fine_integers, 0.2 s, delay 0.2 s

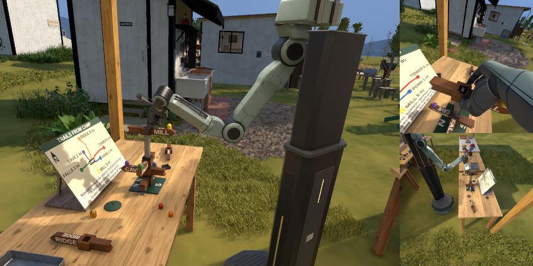R 500 456 333, 28 29 -92, 77 -64 3, 22, tips 18 32 147, 20 92 149, 8 54 76, -14 52 67. Base. Camera -644 902 740, 79 -52 -33, -54 -84 5
49957,45606,33288,-26592,-12528,-5774,2150,1796,3218,14715,1957,9170,14906,812,5387,7614,-1354,5209,6703,0,0,0

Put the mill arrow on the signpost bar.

49819,45618,32212,-26579,-12541,-5753,685,2442,7922,12534,3112,2926,12022,815,5349,7634,-1353,5218,6706,21,0,1
